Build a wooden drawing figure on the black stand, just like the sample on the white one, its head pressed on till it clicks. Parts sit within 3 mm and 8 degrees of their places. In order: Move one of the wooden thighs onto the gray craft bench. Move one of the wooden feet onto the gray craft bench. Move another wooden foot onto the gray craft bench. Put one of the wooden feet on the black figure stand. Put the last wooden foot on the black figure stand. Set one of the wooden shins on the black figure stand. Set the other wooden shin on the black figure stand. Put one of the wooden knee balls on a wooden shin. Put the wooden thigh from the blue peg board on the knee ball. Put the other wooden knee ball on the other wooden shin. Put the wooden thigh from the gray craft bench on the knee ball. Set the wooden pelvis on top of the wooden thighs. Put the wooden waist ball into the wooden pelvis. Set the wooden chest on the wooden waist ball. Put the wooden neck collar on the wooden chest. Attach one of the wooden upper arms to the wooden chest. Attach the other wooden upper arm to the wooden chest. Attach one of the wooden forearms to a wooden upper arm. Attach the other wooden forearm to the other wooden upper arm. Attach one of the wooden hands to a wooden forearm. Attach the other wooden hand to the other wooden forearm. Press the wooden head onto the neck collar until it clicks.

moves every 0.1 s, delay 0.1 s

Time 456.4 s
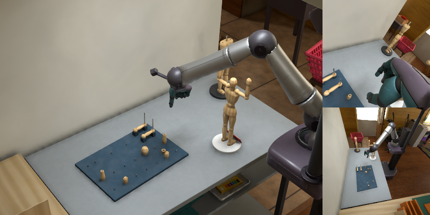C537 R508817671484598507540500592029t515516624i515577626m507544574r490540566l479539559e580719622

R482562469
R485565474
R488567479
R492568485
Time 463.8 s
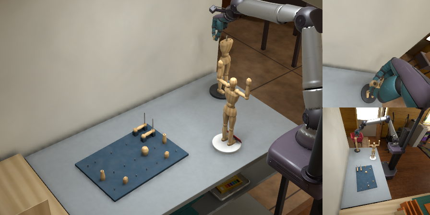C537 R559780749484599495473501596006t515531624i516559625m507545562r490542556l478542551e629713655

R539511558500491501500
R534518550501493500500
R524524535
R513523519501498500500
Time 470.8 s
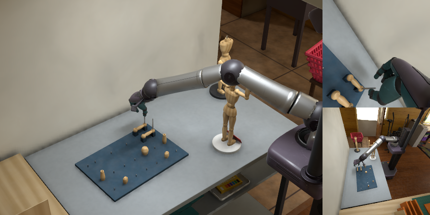C537 R471847691519596521424500566016t515525624i515569626m506544574r490540566l479539560e562757639

R486536486502498499500
R495522494
R499510498
hold
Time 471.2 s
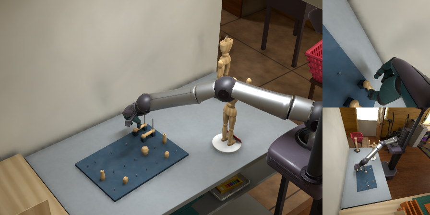C537 R466859686520595524423500564016t515525624i515569626m506544574r490540566l479539560e557773635

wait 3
R502499500
R503499501
hold
hold
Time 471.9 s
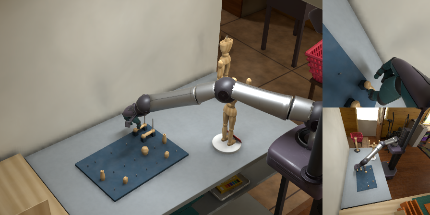C537 R466859686520595524423500564016t515525624i515569626m506544574r490540566l479539560e557774634

hold
hold
R502504499
R502511499
R502516499
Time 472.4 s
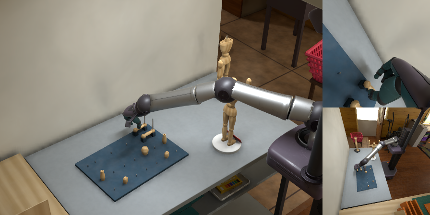C537 R466860687520595524423500564016t515525624i515569626m506544574r490540566l479539560e557774635

R502517500
R502511500
hold
hold
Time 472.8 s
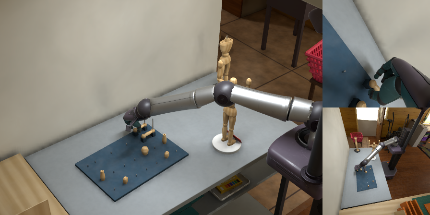C537 R466865687520595524423500564016t515525624i515569626m506544574r490540566l479539560e557778634

hold
Rt500505500i500494500
hold
Rt500505500i500494500
Rt500504500i500494500
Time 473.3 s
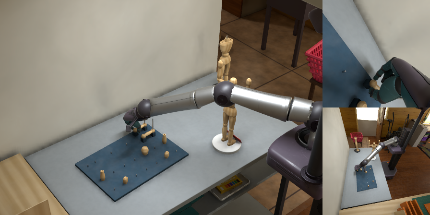C537 R466865687520595524423500564010t515529624i515564626m506544574r490540566l479539560e557779634

Rt500504500i501494500
Rt501502499i501495498
Rt501508497i502491496m500500498r500501498l500501498
Rt501514496i502487495m500500497r500500497l500500497
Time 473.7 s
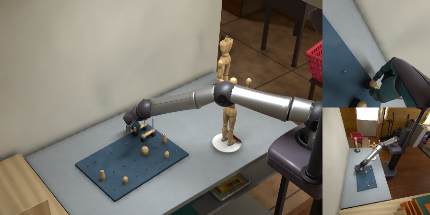C537 R466865687520595524423500564008t515529625i516561626m506544574r490540566l479539560e557779634

Rt501515496i502487496m500500497r500500497l501500497
Rm500500497r500500497l501500497
Rm500500497r500500497
Rt501513496m500500497r500500497l500500498
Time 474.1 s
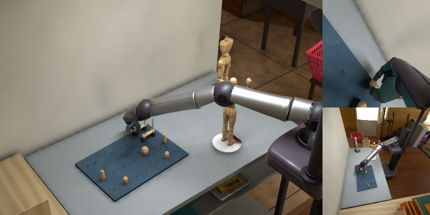C537 R466865687520595524423500564006t515531624i516561625m506544570r490540562l479539556e557779634

Rm500500497r500500497l500500498
hold
Rm500500497r500501497l500501498
R501493500
R501483500m500500497
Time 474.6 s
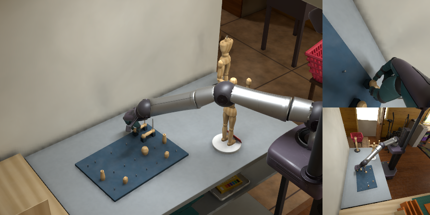C537 R466865687520595524423500564006t515531624i516561625m507544567r490540558l479540553e557779634

R506469504r500501499l500501499
R515457510500501500500
R525450518m500501499r500501499l500501499
R533447524
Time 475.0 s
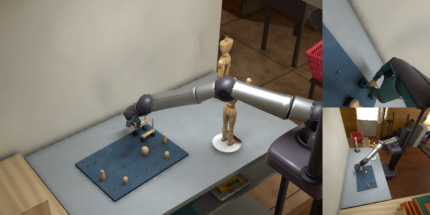C537 R467858688520595524423500564006t515531624i516561626m507544564r490541557l478541551e558770635

R538448529500501500500
R541450532t502513496r499502499e529447519
R543453533e532453520
R544454534500501499500
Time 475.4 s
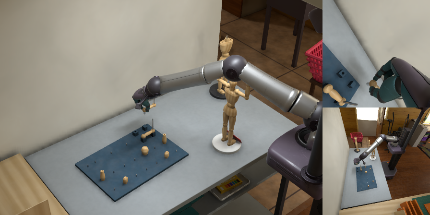C537 R478841697520595524424499564007t515531624i516561626m507545563r490542556l478542551e565750639

R545455535
R546456535
R547458536
R547459536500501499500
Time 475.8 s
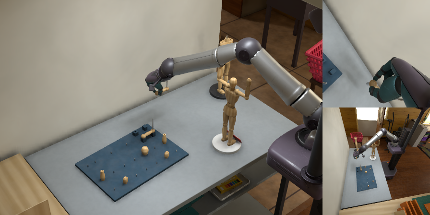C537 R493826708520595524424500565007t516531624i516561626m507545563r490543556l478542551e577736645

R547459537
R547460537
R548461538500501500500
R548462537500501500500
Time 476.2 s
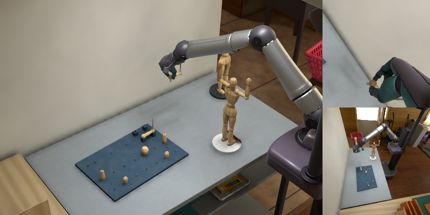C537 R508813720521595524425500566007t516531624i516561626m507545563r490543556l478542551e589726649

R549463538
R549464538500501499500e537488515
R550465539
R551466540
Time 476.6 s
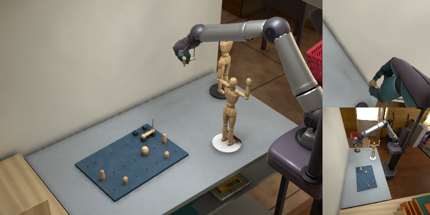C537 R524801733522595524425500566007t516531624i516561626m507545563r490543556l478542551e602720653

R551467540500501500500
R551469540
R551471540500501500500
R552473540
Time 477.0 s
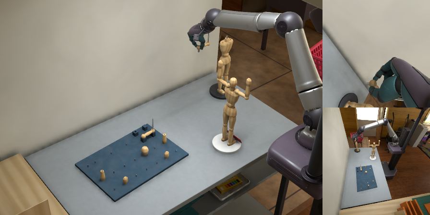C537 R541790746522595524426501567007t516531624i516561626m507545563r490543556l478542551e613718657

R553475541501501499500
R554479542
R554485543
R555492543500501500500
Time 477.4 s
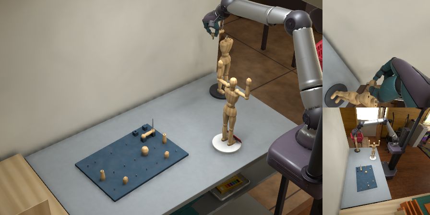C537 R558781760523594524426501568007t516531624i516561626m507545563r490543556l478542551e622719661

R552504540e523520522
R545521534e521521522
R533532525501501500500
R520534515
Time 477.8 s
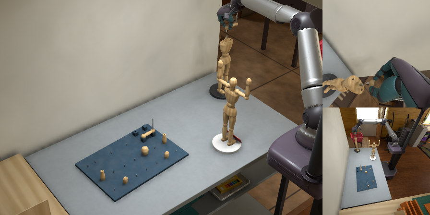C537 R575782773523594524427501568007t516531624i516561626m507545563r490543556l478542551e630725668

R509527505
hold
R501506499
hold
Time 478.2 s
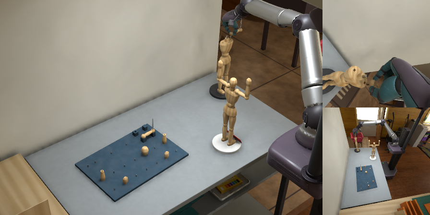C537 R580792777524594524427501569007t516531624i516561626m507545563r490543556l478542551e632728671

hold
hold
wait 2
R499499498
Rt500513496i502486495
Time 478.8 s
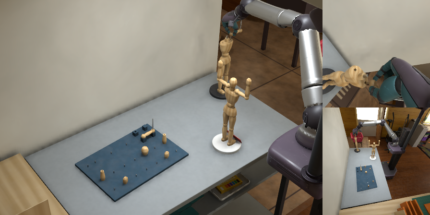C537 R580792777524594524427501569007t516531624i516561626m507545563r490543556l478542551e632728671

R499499498
hold
hold
R500499499500499500500
R499499499499497500500
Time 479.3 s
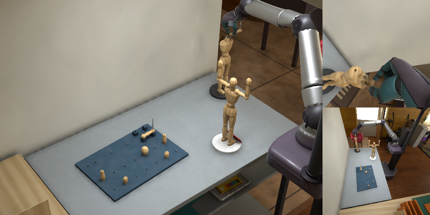C537 R580792777524594524427501569007t515531624i516561625m507545563r490543556l478542551e632728671

R499500500499496500500
R500502500
R500504499
R500505498
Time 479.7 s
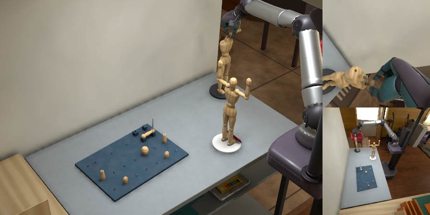C537 R579792777523594524425501566007t515531624i516561625m507545563r490543556l478542551e633729672

R500504498
R501503499
hold
hold
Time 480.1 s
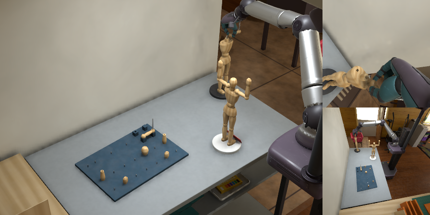C537 R579794777523594524425501566007t515531624i516561625m507545563r490543556l478542551e633729672

hold
hold
R500502499
R500505499
R500508499
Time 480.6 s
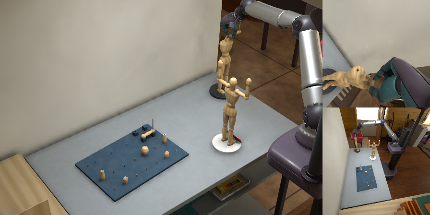C537 R579795777523594524425501566007t515531624i516561625m507545563r490543556l478542551e633729672

R500508499
hold
hold
R501500498
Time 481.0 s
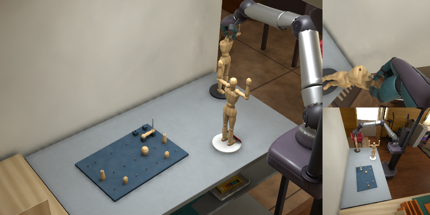C537 R579797777523594524425501566007t515531624i516561625m507545563r490543556l478542551e633730673

hold
hold
R500499499
Rt500506498i501493498
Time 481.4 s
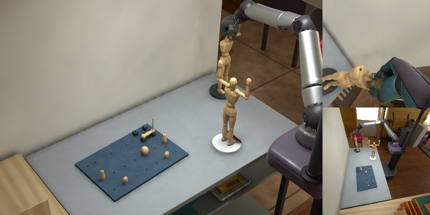C537 R579798777523594524425501566007t515531624i516561625m507545563r490543556l478542551e633730673

R500498499t499500500i500499500
Rt500498500i500502500
R500497499t500497500i499504500
R500493498t501495500i500507500m500500502r500499502l500499501
R499486498t500496500m500501504r501496504l501497503
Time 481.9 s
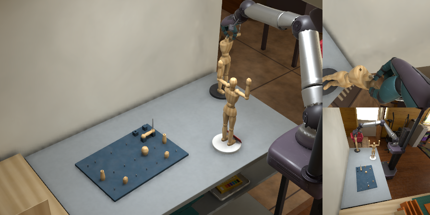C537 R579797777523594524425501566010t515529624i515563626m507545563r490543556l478542551e633730673

R493481491t500498500m500499504r500499505l501498505
R482481481500501501500m500498508r500499503
R469488468500502501500m500498505r500501504l500500502
R459497458500503500500m500499504r500500504l500500502
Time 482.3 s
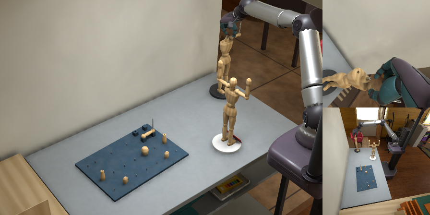C537 R577793775523594524425501566016t515525624i516569626m507544569r490541561l479539555e632727671

R455507453500504500500m499500502
R453513451500504500500r500500502l500500502e471484477
R453517451500504500500m500501502
R453519452500504500500r500499501l501500502
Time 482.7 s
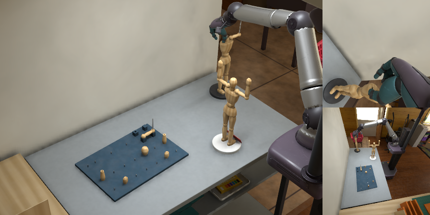C537 R563793761523594523428501569016t515525624i516569626m506543573r490541564l478539557e624720663

R453520452500504501500r500499501
R454522452
R454522453500503501500
R454523453500504500500
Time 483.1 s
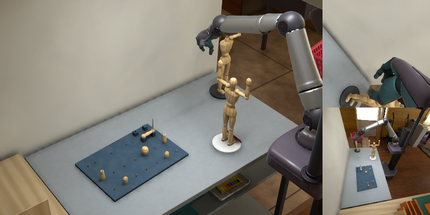C537 R547800745524595522431500572016t515525624i516569626m507544574r490540566l479539559e612717656

R454525453499504500500
R455527453499504500500
R456527454500504500500
R456527455500504500500e462514482
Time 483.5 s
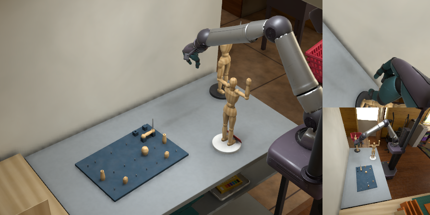C537 R531809730524595521434501575016t515525624i516569626m507544574r490540566l479539559e599719649

R456528455500503500500e463517483
R456528455500503501500e464519484
R456530455500503501500
R457530455500504501500
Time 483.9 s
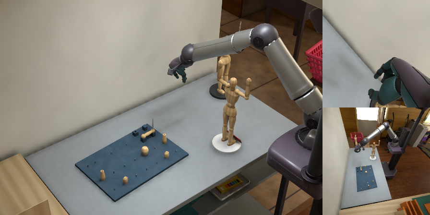C537 R516818715525595519437501578016t515525624i516569626m507544574r490540566l479539559e587723643

R457531456500504500500
R457532456500504500500
R458533457500503500500
R458535457500503501500
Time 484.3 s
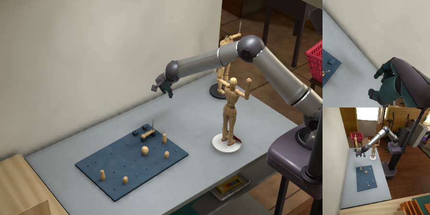C537 R501829701526595518441501581016t515525624i516569626m507544574r490540566l479539559e574732636

R459536458500503501500
R460538458500504501500
R463541461
R466544464500503501500
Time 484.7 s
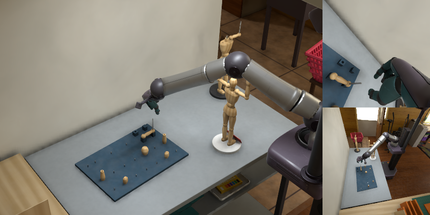C537 R486841687526595517444501583016t515525624i516569626m507544574r490540566l479539559e563746630

R473543471
R483538481
R492527490
R499515497
